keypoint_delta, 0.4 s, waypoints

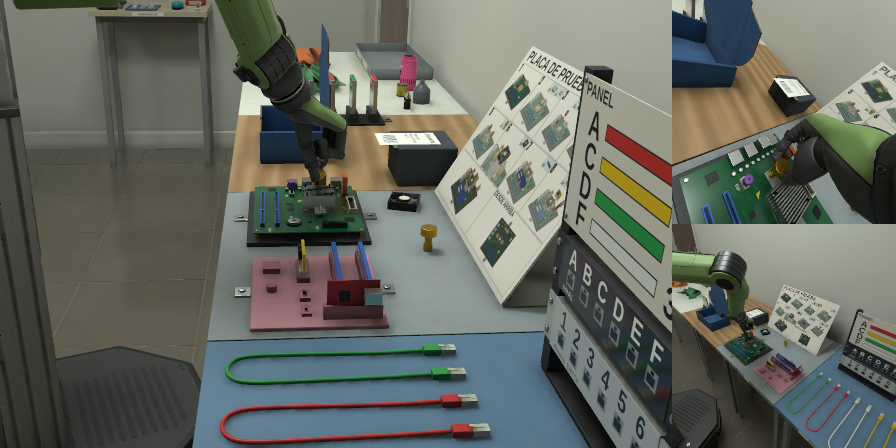R -25 403 1178, -2 100 -1, 82 2 57, 0, tips 2 37 125, 28 59 125, 7 44 70, -10 41 63. Base. Camera 1273, 1 39 92, 100 -2 0

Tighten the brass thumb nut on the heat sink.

R500500500t514508497i492491496m500500499r500500499
